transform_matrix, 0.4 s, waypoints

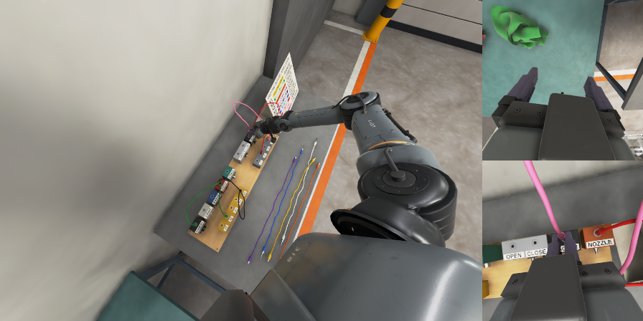R 523 -448 131, 59 17 -79, 28 -96 0, 12. L 166 627 223, 0 0 -100, 0 -100 0, 94. Base. Head -45 68. Camera 200 -40 975, 26 -26 -93, -71 -71 0
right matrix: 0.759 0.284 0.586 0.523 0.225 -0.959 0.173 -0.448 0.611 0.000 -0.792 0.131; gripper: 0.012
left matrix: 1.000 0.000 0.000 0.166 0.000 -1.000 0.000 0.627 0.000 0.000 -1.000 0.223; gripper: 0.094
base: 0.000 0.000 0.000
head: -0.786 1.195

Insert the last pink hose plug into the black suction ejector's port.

right matrix: 0.757 0.284 0.589 0.524 0.225 -0.959 0.173 -0.448 0.614 0.001 -0.789 0.124; gripper: 0.000
